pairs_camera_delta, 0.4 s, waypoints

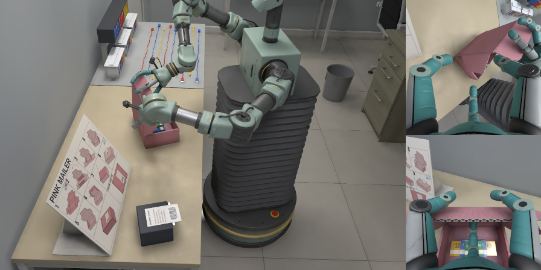R -270 -189 1589, -86 52 1, -12 -22 97, 72, tips 0 -45 147, 40 20 146, -37 21 147. L -218 -71 1451, -28 8 96, -21 -98 2, 85, tips 0 50 147, 44 -26 147, -44 -25 147. Base. Camera 1105, 3 -77 -64

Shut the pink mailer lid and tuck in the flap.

R: position x=-2 y=+15 z=+17 rotation rx=+0.5 ry=+1.4 rz=-0.9 grip=-20 thumb thumb_x=+0 thumb_y=+8 thumb_z=-2 index index_x=-11 index_y=-3 index_z=-2 middle middle_x=+8 middle_y=-4 middle_z=-2 | L: position x=-3 y=+1 z=+1 rotation rx=+0.0 ry=+0.1 rz=-0.1 grip=+1 thumb thumb_x=+0 thumb_y=+0 thumb_z=+0 index index_x=+0 index_y=+0 index_z=+0 middle middle_x=+0 middle_y=+0 middle_z=+0 | base forward=+0 left=+0 turn_left=+0.0
